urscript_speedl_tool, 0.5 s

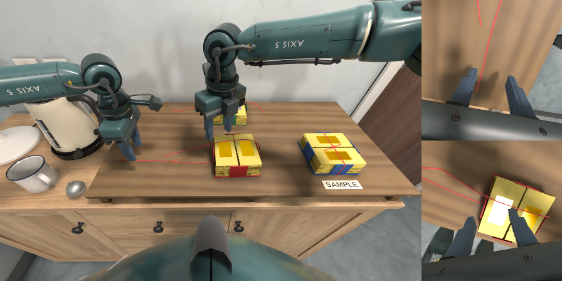R 21 312 348, -1 100 1, 83 0 56, 50. L -208 355 322, -1 100 -1, 0 -1 -100, 44. Base. Head 0 45. Camera 1284, 0 71 71, 100 0 0

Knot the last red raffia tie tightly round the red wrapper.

speedl(in_tool([-0.069, 0.084, -0.001, 0.01, 0.00, -1.37]), a=5) # right
rq_move(139) # right
speedl(in_tool([0.003, -0.026, 0.008, 0.00, 0.00, 0.00]), a=5) # left
rq_move(152) # left
set_base([0.000, 0.000, 0.000])
set_head([0.00, 0.00])
